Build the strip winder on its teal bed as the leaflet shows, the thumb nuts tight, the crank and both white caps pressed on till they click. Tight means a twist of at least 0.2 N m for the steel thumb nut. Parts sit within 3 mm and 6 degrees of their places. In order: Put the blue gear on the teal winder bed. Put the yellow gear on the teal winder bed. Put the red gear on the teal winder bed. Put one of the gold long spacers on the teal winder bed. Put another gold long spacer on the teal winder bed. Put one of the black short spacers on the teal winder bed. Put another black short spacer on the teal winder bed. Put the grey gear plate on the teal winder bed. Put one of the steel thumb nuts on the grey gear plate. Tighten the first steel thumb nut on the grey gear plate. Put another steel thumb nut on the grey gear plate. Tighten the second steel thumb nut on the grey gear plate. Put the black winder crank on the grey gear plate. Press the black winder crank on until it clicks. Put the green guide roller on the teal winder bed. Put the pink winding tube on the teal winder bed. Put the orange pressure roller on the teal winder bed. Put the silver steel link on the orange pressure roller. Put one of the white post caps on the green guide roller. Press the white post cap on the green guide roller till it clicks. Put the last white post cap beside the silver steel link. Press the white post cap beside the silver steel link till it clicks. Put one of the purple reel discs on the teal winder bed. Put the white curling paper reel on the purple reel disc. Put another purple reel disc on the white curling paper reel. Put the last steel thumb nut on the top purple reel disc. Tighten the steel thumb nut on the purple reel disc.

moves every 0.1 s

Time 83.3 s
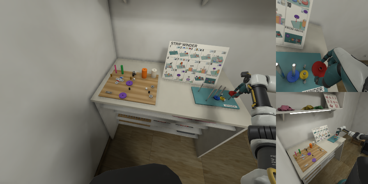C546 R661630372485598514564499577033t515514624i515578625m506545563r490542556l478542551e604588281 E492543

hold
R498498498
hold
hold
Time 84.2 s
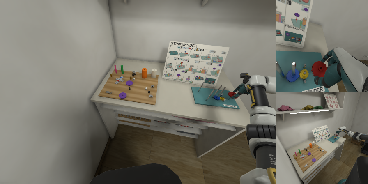C546 R661632372484598513563500577033t515514624i515578625m506545563r490542556l478542551e604588282 E492543

R498508498
hold
hold
hold
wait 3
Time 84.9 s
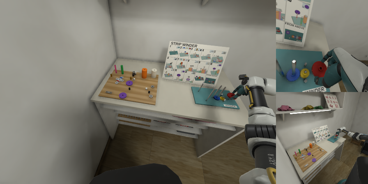C546 R661634372484598513563500577033t515514624i515578625m506545563r490542556l478542551e603589282 E492543

hold
hold
R498509498
R498520498
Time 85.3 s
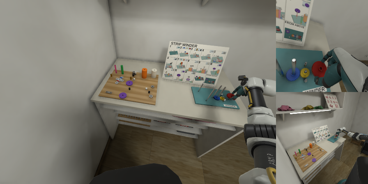C546 R661637372484598513563500578033t515514624i515578625m506545563r490542556l478542551e603589283 E492543

R498521498
R498512498
hold
hold
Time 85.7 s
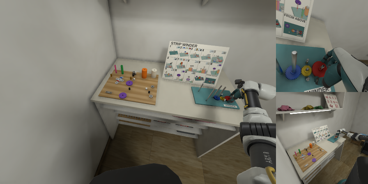C546 R661642372484598513563500578033t515514624i515578625m506545563r490542556l478542551e600590284 E492543

hold
hold
Rt500507500i501494500r500501500
R498498498t500502500i500498500
